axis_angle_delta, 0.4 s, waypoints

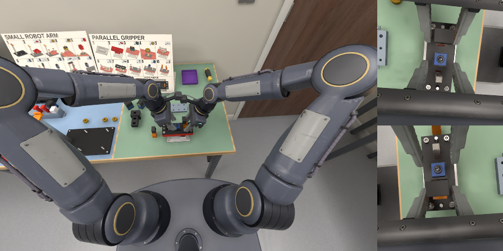R 406 -21 87, 0 47 -88, 100 0 0, 40. L 406 37 107, 0 -34 -94, -100 0 0, 40. Base. Head -4 58. Camera 41 -5 670, 53 -4 -85, -7 -100 0

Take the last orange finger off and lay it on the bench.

right position: 0.0 0.0 0.0
left position: 0.0 -1.3 -2.7; rotation: -0.94 -0.26 0.20 0.2
base: 0.0 0.0 0.0
